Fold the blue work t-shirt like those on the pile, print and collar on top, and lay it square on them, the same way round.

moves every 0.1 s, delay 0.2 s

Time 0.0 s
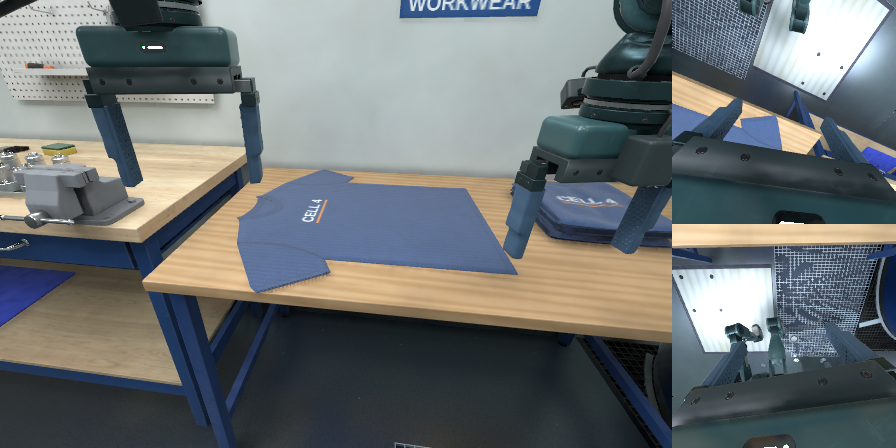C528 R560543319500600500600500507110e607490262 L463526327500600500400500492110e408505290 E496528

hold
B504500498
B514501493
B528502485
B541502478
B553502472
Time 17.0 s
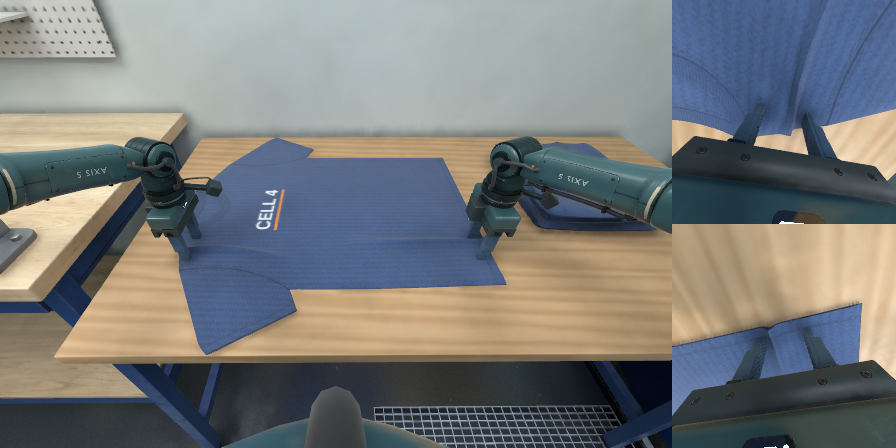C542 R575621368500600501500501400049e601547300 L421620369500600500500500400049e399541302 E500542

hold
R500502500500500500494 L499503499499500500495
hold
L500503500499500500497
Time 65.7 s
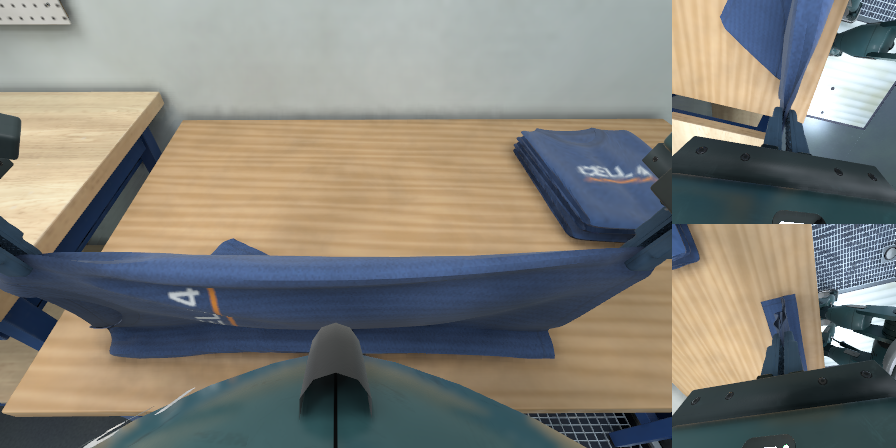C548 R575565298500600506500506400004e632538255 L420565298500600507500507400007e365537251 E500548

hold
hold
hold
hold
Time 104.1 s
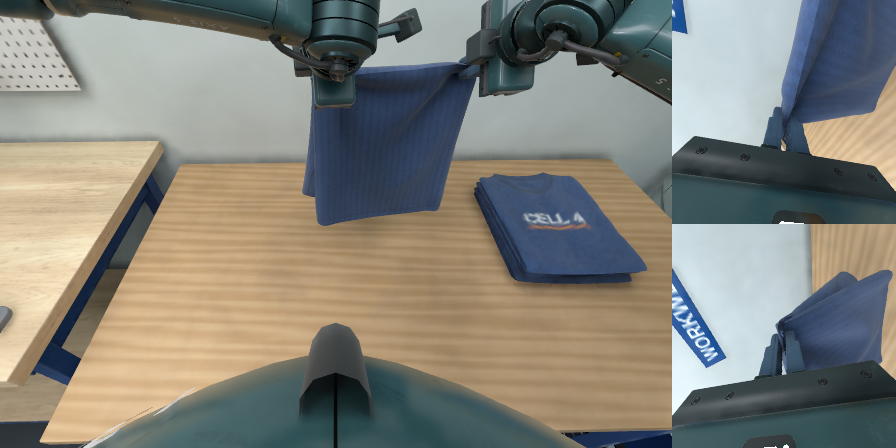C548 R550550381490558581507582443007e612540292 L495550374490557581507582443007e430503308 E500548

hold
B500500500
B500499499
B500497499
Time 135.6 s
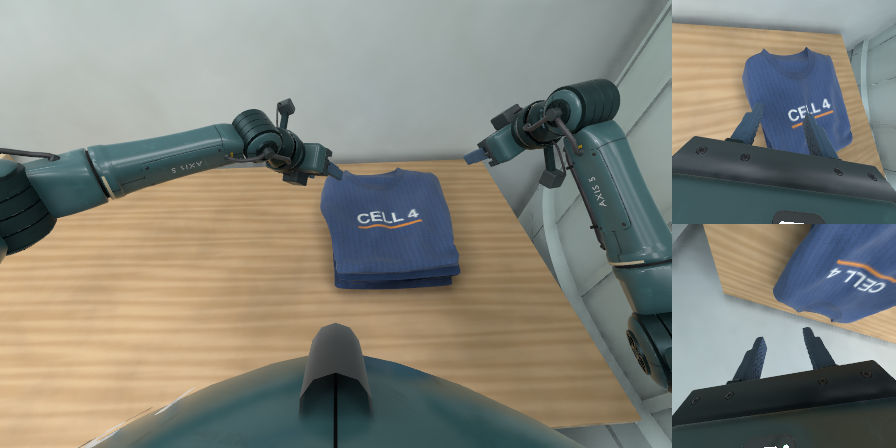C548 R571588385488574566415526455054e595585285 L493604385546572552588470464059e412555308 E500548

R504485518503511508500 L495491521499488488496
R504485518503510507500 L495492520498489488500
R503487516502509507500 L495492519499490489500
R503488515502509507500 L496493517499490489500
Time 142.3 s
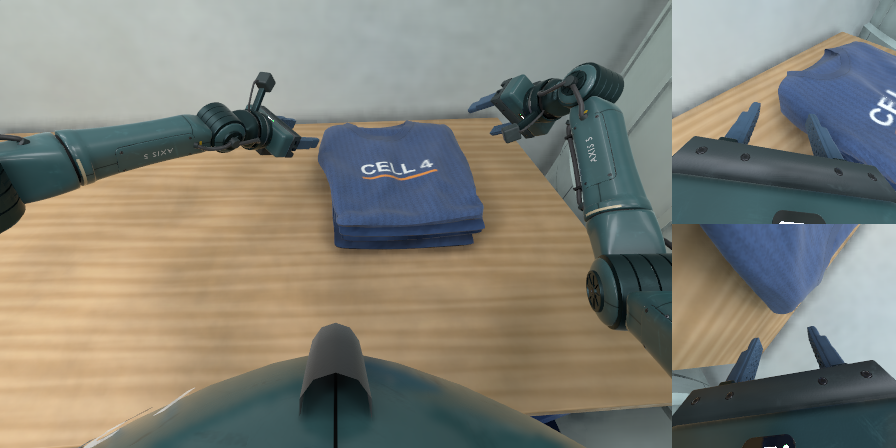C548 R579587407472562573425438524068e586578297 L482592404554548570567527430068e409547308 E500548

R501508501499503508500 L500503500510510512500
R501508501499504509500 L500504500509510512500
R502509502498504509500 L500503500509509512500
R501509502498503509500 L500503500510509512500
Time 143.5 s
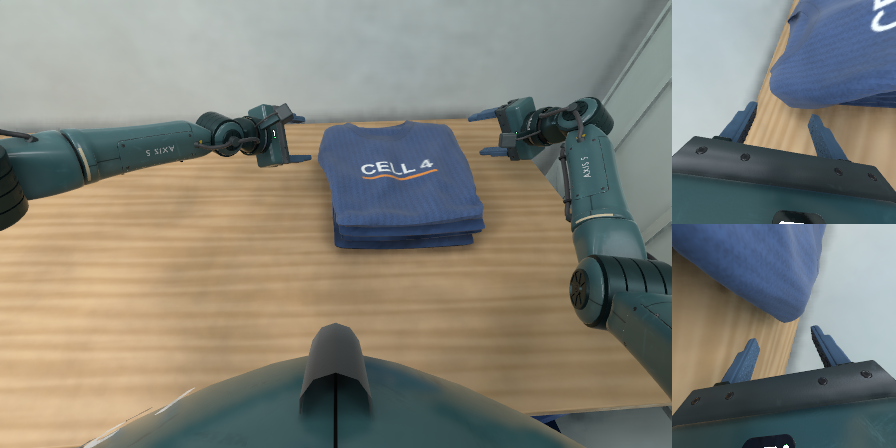C548 R580597409461555574456418537070e582580297 L482597404557548567510577436072e410549308 E500548

R500507502499502505500 L503507502508508510497
R500507501499502505500 L503508502508507509500
R500507502499502505500 L503508502508507509500
R500508502499502505500 L504508503507507510500
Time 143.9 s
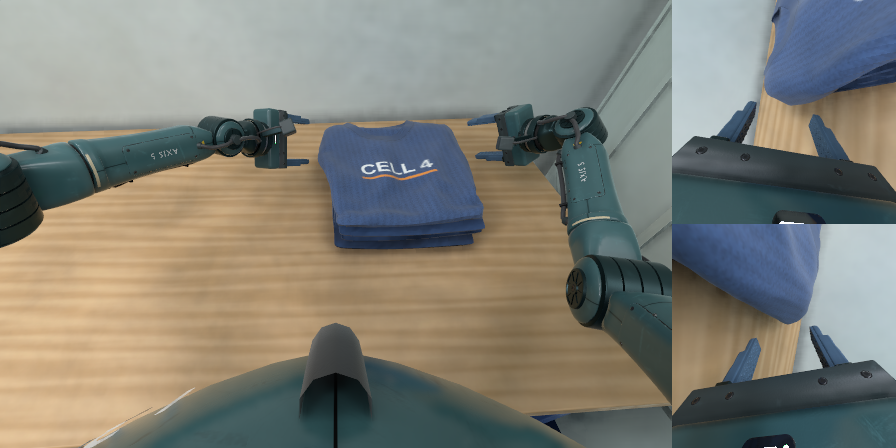C548 R580600410459553574463416540070e582580297 L482599405557549566492583446070e412553308 E500548

R500507502499502505500 L504509504507507510500
R499507501499502505500 L504509503508508510500
R499506501499502505500 L503509503507507509500
L502506502505504506500
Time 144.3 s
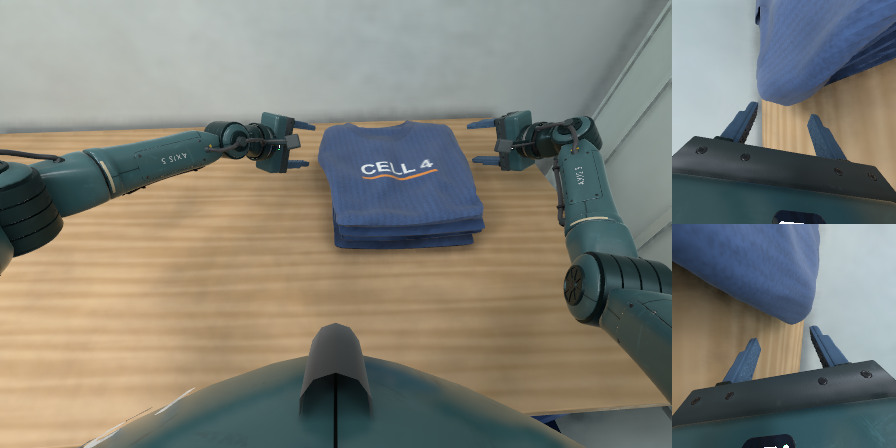C548 R580603410457551574470414542070e581580298 L484602406557550565477586455070e414556309 E500548

L501502501502502502500
R500500500 L500500500
hold
hold
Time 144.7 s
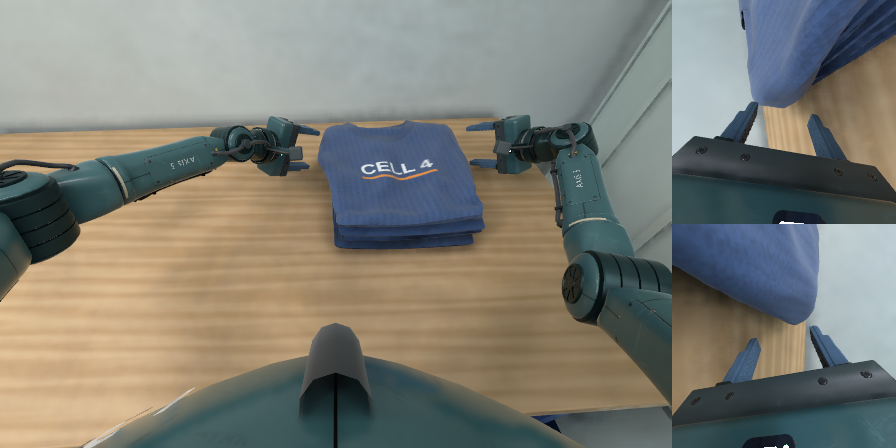C548 R580604411456550575475413543070e581579298 L485605407558550565466587463070e416559309 E500548

hold
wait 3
R494501503 L505500503
R487501506 L509500507
R483501507 L512501509
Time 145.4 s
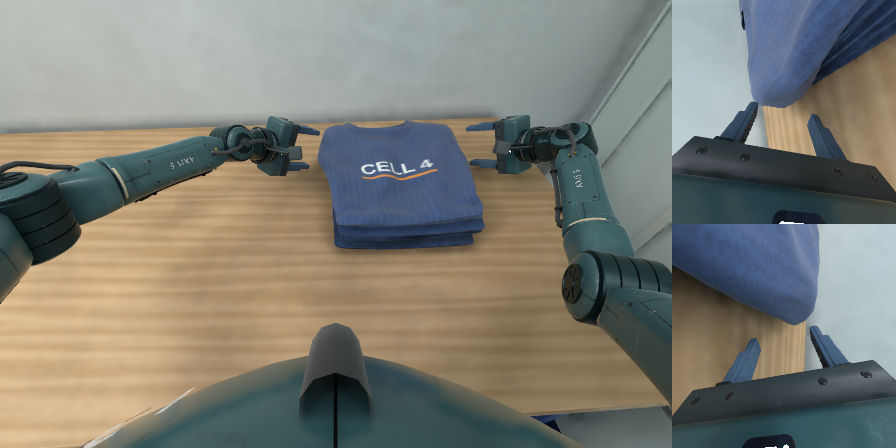C548 R580605411456550575474413543070e581579298 L485605407558550565467587463070e416559309 E500548

R485500507 L510501508
R486500506 L510500507
R487500506 L509500507
R488501505 L508500507
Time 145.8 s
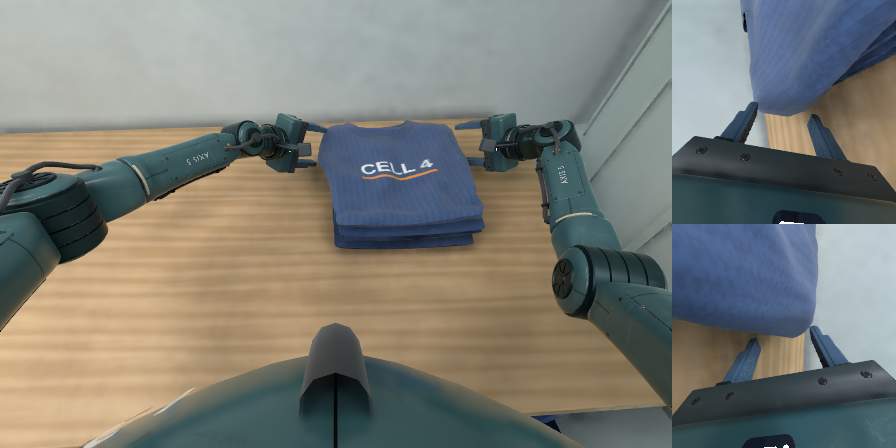C548 R573605414456550575474413543070e577578300 L490605410558550565467587463070e424560310 E500548

R489500505 L507500506
R491500504 L506500505
R493500503 L505501504
R495500502 L503501503
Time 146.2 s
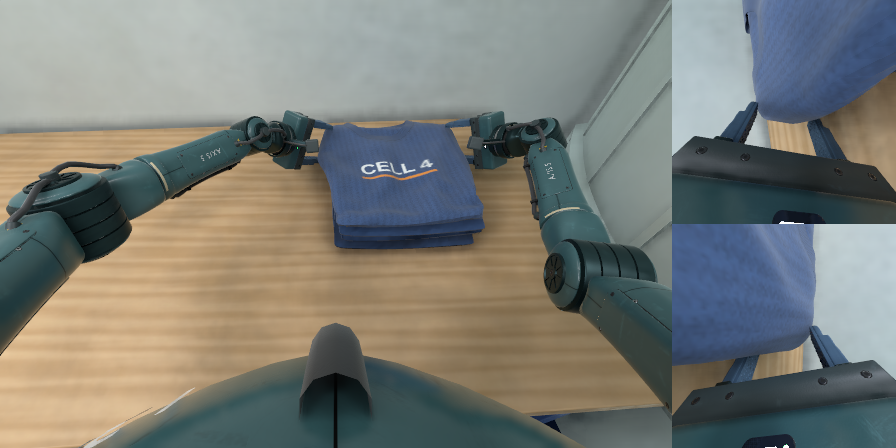C548 R568605416456550575474413543070e575577302 L493605413558550565467587463070e430561311 E500548

R496500502500500500495 L502500502500500500494
R498499501 L501499502
R500498501500500500492 L500498501500500500492
R500497500 L500496501
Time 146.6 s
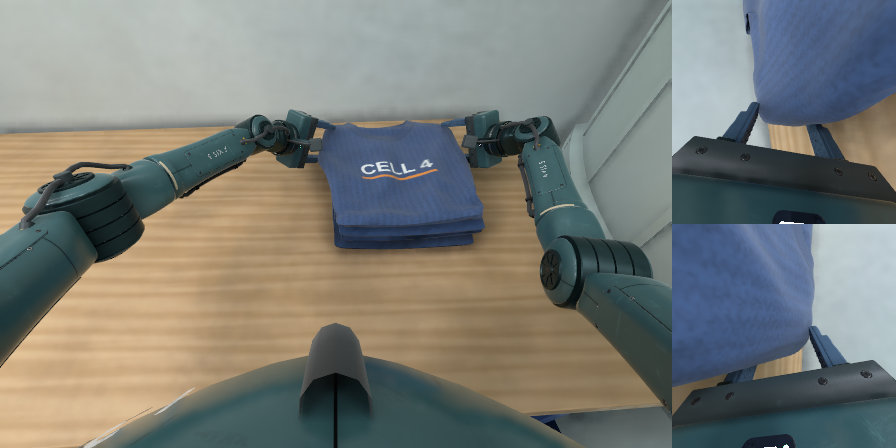C548 R567605417456550575474413543065e574577302 L494605414558550565467587463064e432561312 E500548

R500495500500500500495 L499494500500500500495
R500494500 L500493500
R501493501500500500494 L500493501500500500495
R501493501 L500493501
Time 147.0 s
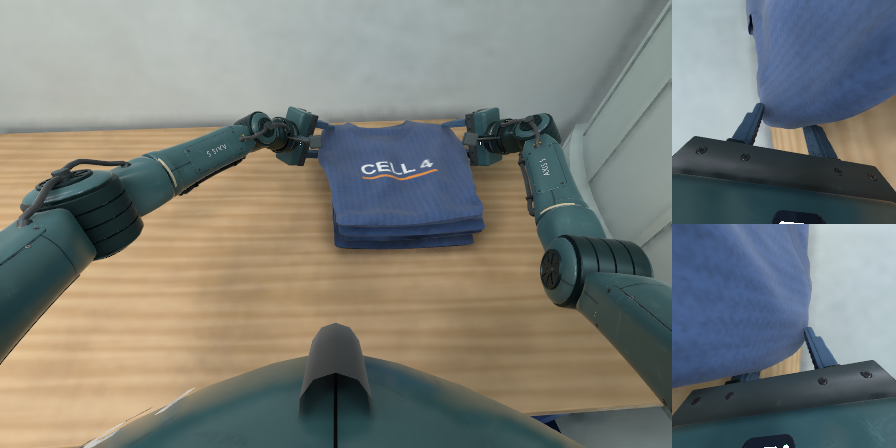C548 R567603417456550575474413543055e574576302 L494603414558550564467587463054e431560312 E500548

R501494500500500500495 L500494500500500500495
R500495500 L499496500
R500497500 L499497500
hold
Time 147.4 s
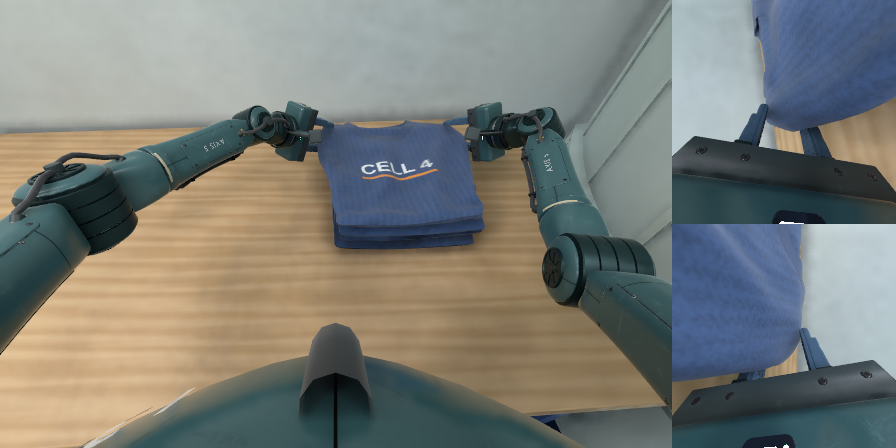C548 R567601417456550575474413543044e575576303 L494600414558550564467587463044e430559312 E500548

hold
hold
R501499500500500500494 L501500500500500500494
hold
L500500500
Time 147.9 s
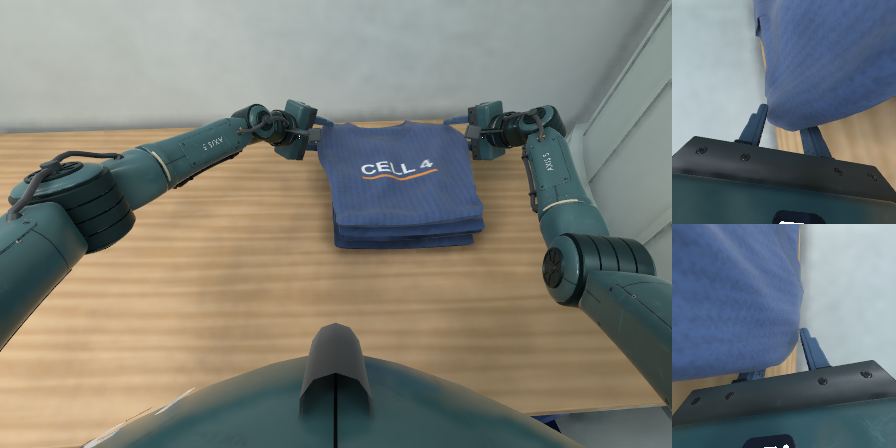C548 R567600417456550575474413543043e575576303 L494600414558550564467587463043e430558312 E500548

hold
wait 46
R500500500500500500494 L500500500500500500494
hold
hold
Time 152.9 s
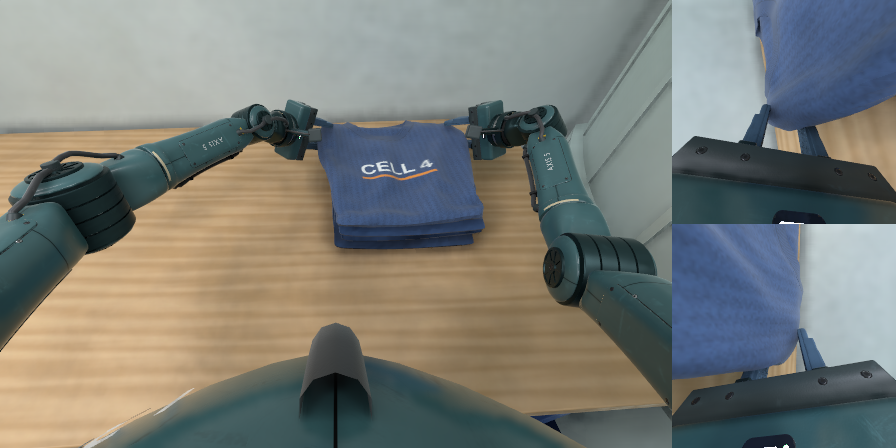C548 R567600417456550575474413543037e575576303 L494600414558550564467587463037e430558312 E500548

hold
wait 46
R500500499500500500494 L499500499500500500493
hold
hold
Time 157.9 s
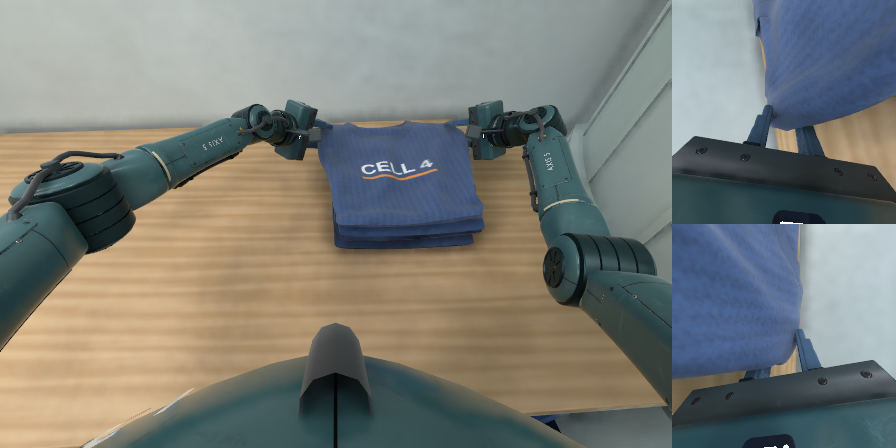C548 R567600417456550575474413543027e575576302 L494600414558550564467587463031e430558312 E500548

R501500500
R501500500500500500494 L500500500500500500495
L499500500
hold
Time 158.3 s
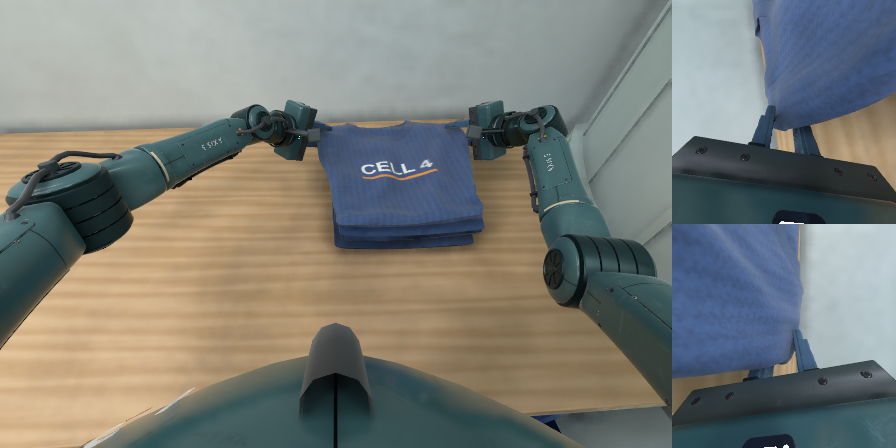C548 R567600417456550575474413543022e575576302 L494600414558550564467587463021e430558312 E500548

hold
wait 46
R500500499500500500494 L500500500500500500493
hold
L500500499
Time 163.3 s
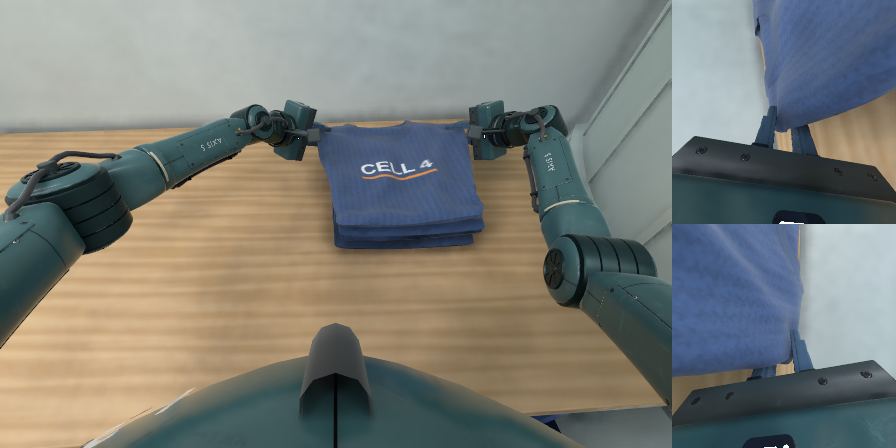C548 R567600417456550575474413543020e575576302 L493600414558550564467587463020e429558312 E500548

R501500500
R501500500500500500495 L499500500500500500495
hold
L500500500
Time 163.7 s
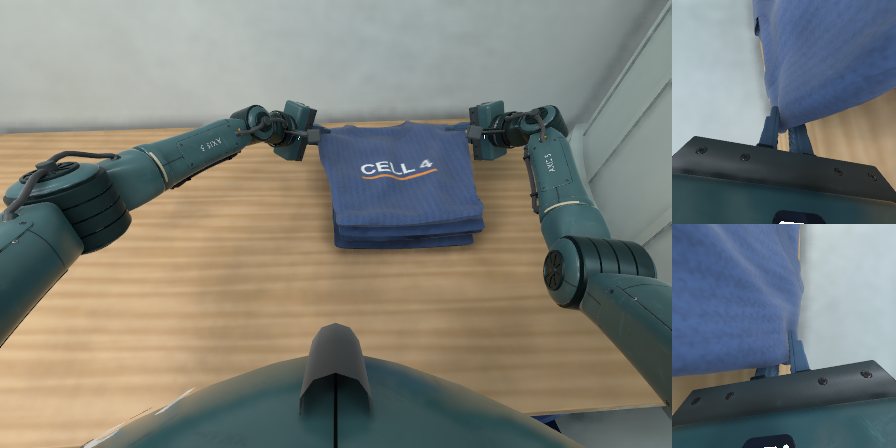C548 R567600417456550575474413543010e575576302 L493600414558550564467587463010e429558312 E500548

hold
R500500500500500500495
L500499500
R500499500
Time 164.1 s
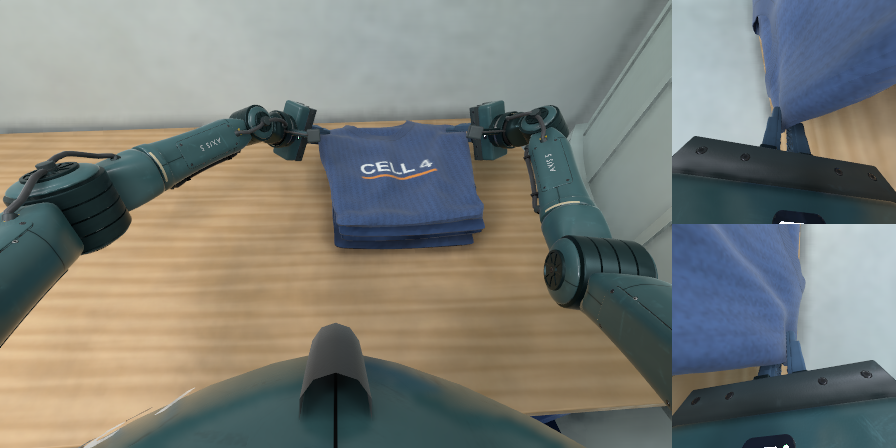C548 R567600417456550575474413543006e575576302 L493600414558550564467587463009e429558312 E500548

hold
hold
hold
R500497499500500498500 L500496500501500502500
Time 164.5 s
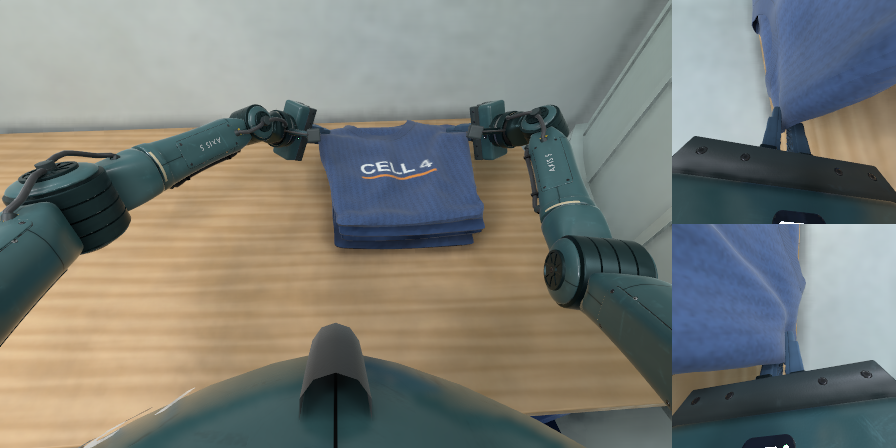C548 R567600417456550575474413543005e575576302 L493600414558550564467587463009e429558312 E500548

R500493499501499497500 L499492499501500503500
R499490499501499496500 L499489498502500504500
R499490499501498496500 L499490497501500505500
R499489498501498495500e498501500 L500489497501501505500
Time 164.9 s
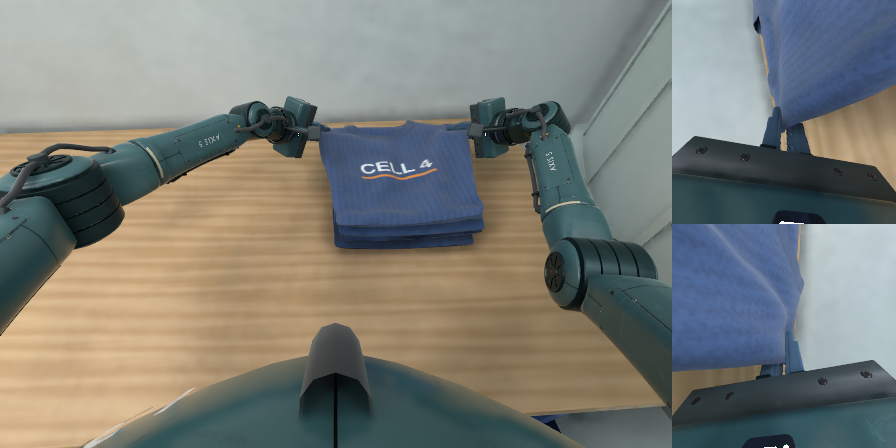C548 R567597416457551575471414542005e576577302 L493597413556551565463586464009e427555313 E500548

R500488498502499495500 L500488497501501504500
R498487497502499496500 L500487496501501504500
R499487497501498496500 L500486496501500505500
R500486497502497493500 L499486496502501507500
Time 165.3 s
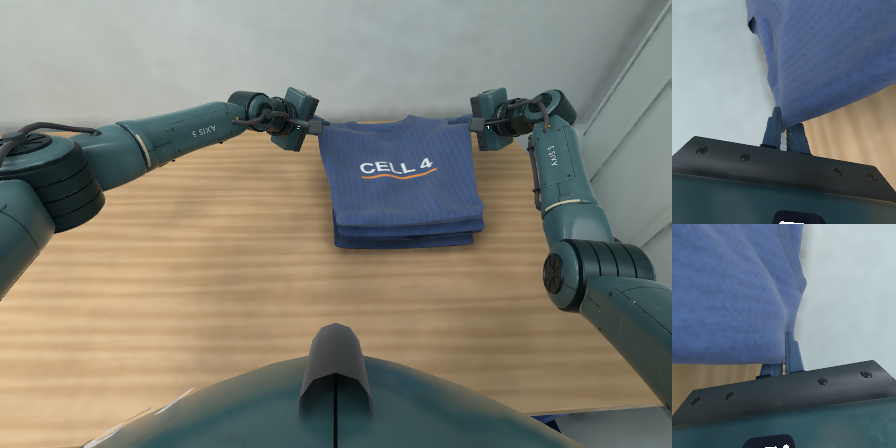C548 R567593415459552575465415540005e575578301 L493592412553553566458584466009e425549313 E500548

R500484498503497490500 L499486496503501509500
R499484497503497489500 L498485496504501511500
R500484496503496489500e502499499 L499484495504501511500e499475501
R500483495503496489500e504498499 L499483494503501511500
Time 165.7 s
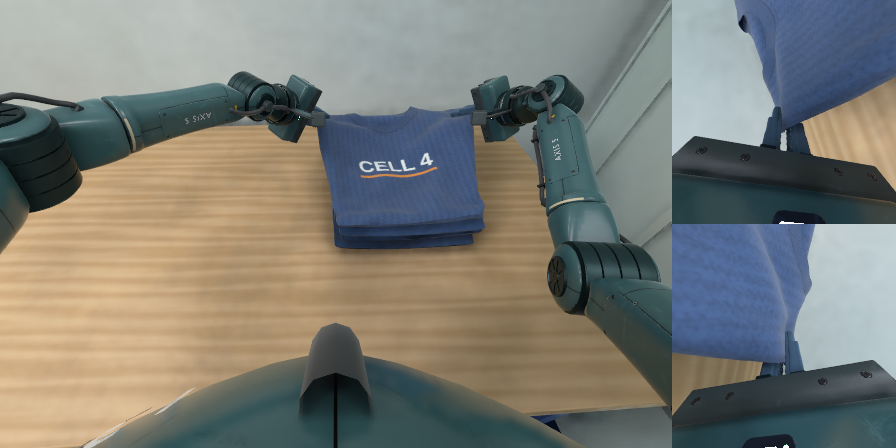C548 R566586414463555575453419535005e577577301 L493586410547557567447580470009e423541314 E500548

R500482495503496488500e505498499 L500482494503501511500
R500481495504496488500 L500481493503502512500
R500480494503496489500 L501481493504502512500
R500479494503496489500 L500479493504501511500
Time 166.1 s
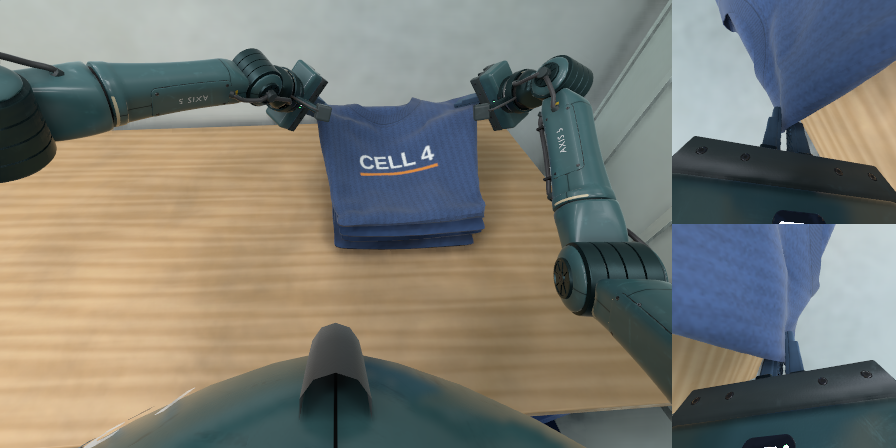C548 R566579412468557576438427529005e578577301 L492579408539560570435571475008e423532314 E500548

R499478493503496489500 L500479492503501511500
R499478493503496489500 L500478492503501511500
R499477492503496489500 L501478492503501511495
R500476492503496489500 L501476492503501511500
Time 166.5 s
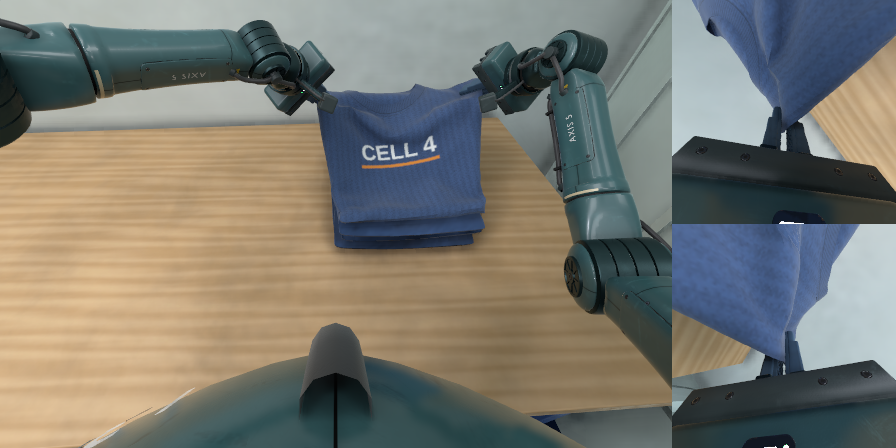C548 R566570409473558577426437522005e581575301 L492570405531562572424561480008e423524313 E500548

R500477492503497489500 L500477492503501511500
R499485495502498493500 L499485495502501507500
L500495498
hold
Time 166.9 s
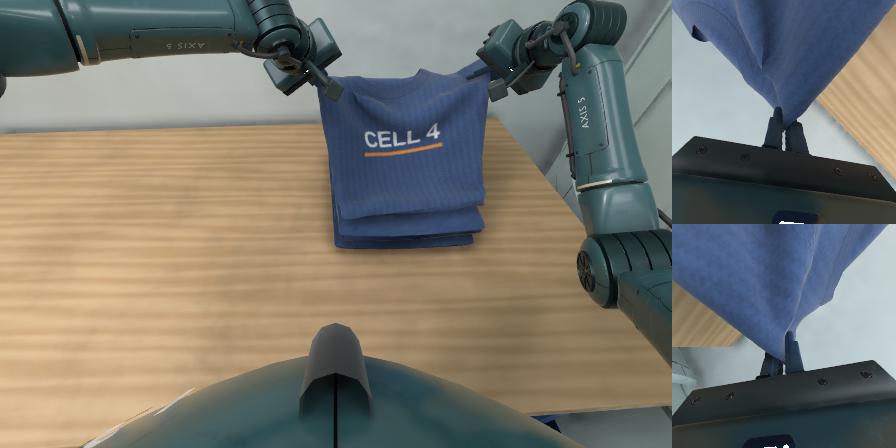C548 R566562406478559578417447516005e583572302 L493562402523563574416551483006e424517312 E500548

hold
hold
hold
hold
hold
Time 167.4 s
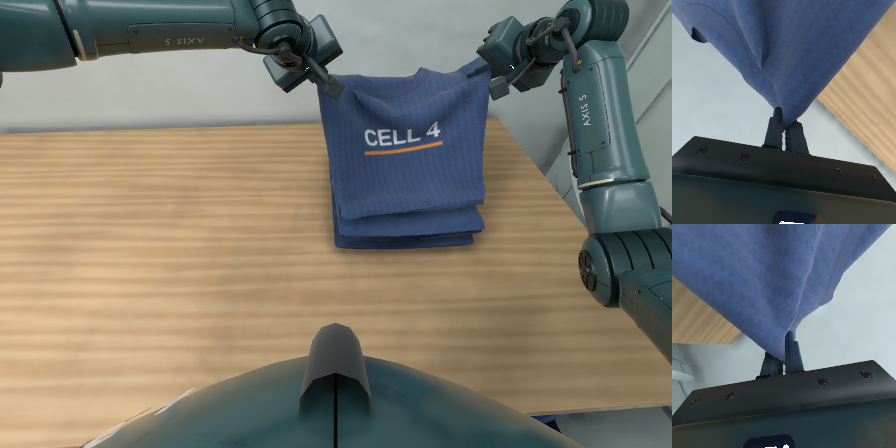C548 R566562406478559578417447516005e583572302 L493562402523563574416551483006e425517312 E500548

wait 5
R501498500 L500498500
R501494500e498495500 L500494500e500492499
R501487500e498489500 L500487500e500486500
R500481500e499482500 L500481499e499480500
R500476500500500499500e500478501 L500476499e499477499
R500474500e500476501 L499474500e499476499
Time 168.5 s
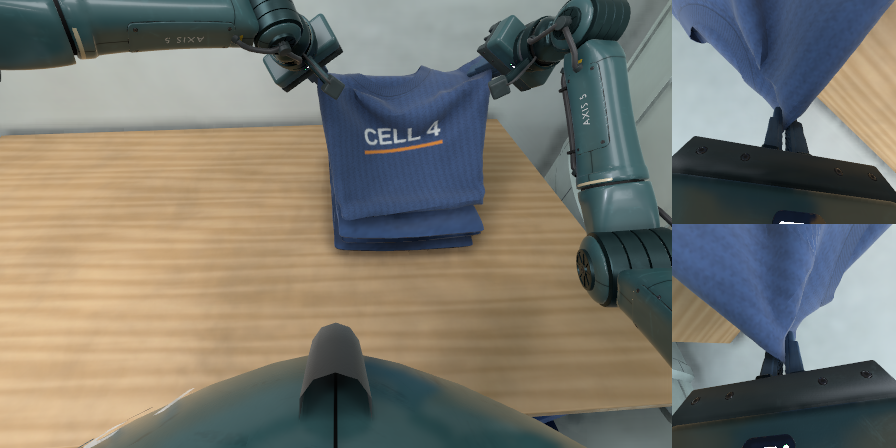C548 R566562406478559578417447516005e583572302 L493561402523563574416551483006e425516312 E500548

R500475499e500477501 L499474500e500477500
R500477499e501478500 L500477500e500478500
R500480500e500480499 L500480500e500479500
R500480500e500480499 L500480500e500479500
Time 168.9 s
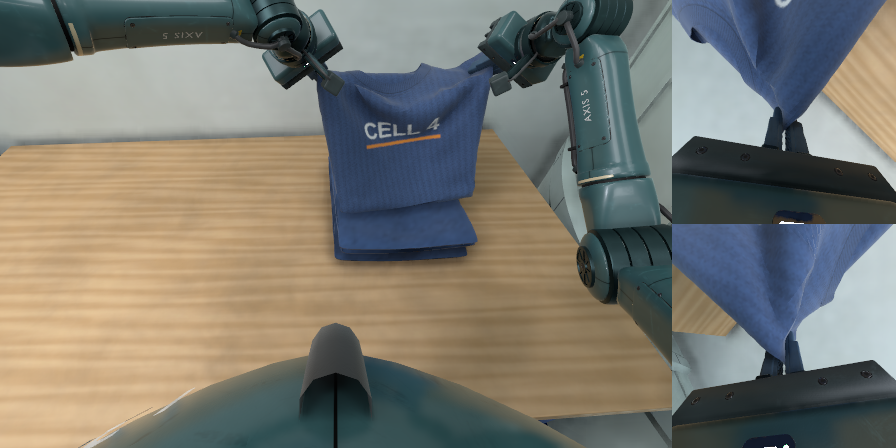C548 R566560406478559578417447516005e583570302 L493560402523563574416551483006e425515311 E500548

R500480500e500479499 L500479500e500479500
R500477500e501478500 L500477500e500477500
R500478500e500479500 L500478500e500478500
R500479500e500480500 L500479500e499479500
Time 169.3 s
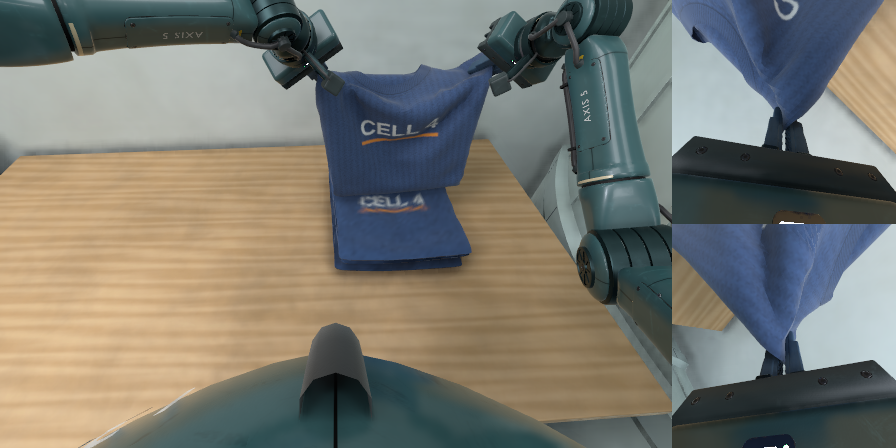C548 R566560406478559578417447516005e583571302 L493560402523563574416551483006e425515311 E500548

R500480500e500480499 L500480499e499480500
R500479500e501479499 L499479499e499479500
R501479499e501479499 L500479500e500478500
R501482500e500481498 L500483500e500479500
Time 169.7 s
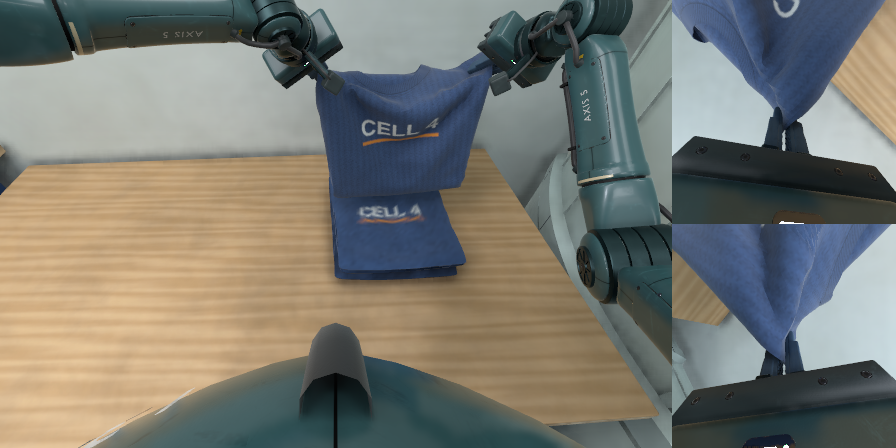C548 R566560406478559578417447516005e583571302 L493560402523563574416551483006e424515311 E500548

R500489500e500487498 L500489500e500485501
hold
R500499500
L500500500501500500500
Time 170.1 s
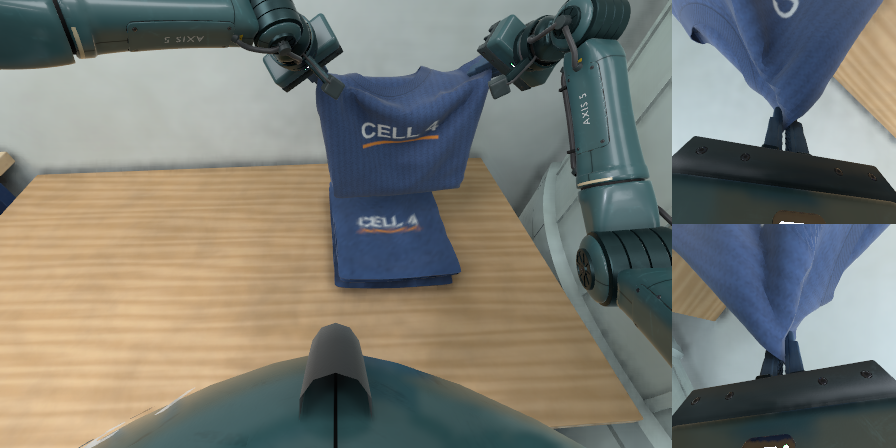C548 R566562406478559578417447516005e583573302 L493562402523563574416551483006e425516312 E500548

hold
hold
hold
hold
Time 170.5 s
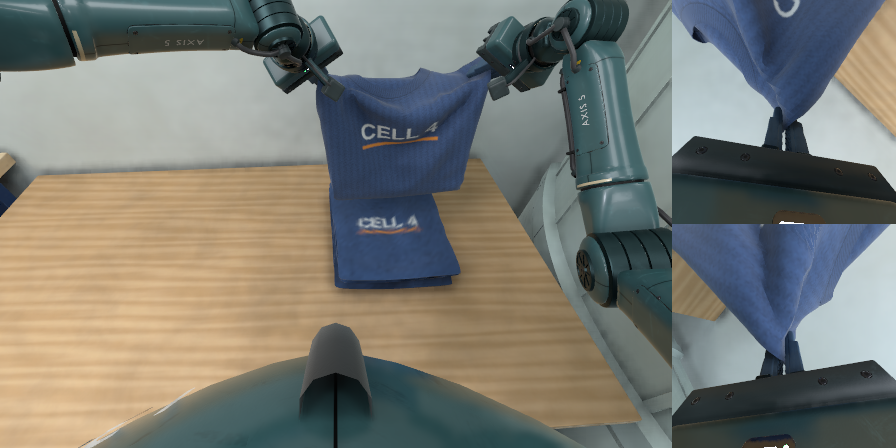C548 R566562406478559578417447516005e583573302 L493562402523562575416551484006e424516312 E500548

hold
hold
R500489500502498495500 L499489500501501505500
R500478500503497491500 L498478500503501509500
